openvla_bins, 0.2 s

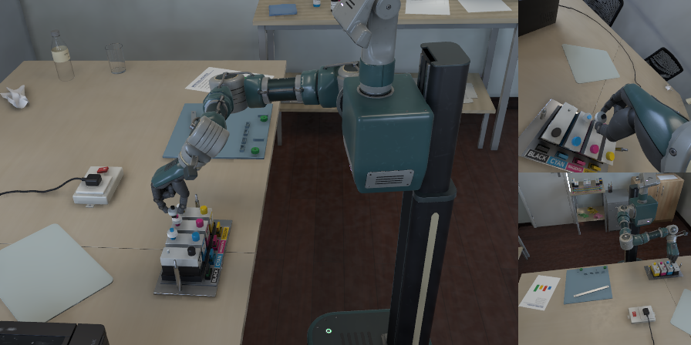R -206 85 1380, 5 82 57, -99 -4 15, 11, tips 15 28 124, 15 62 126, 6 45 63, -10 42 56, -22 42 51. Base. Camera 1768, -5 -82 -57

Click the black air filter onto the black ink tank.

120 153 107 128 124 126 0 128 128 128 128 128 128 128 128 128 128 128 128 128 128 128 128 128 128
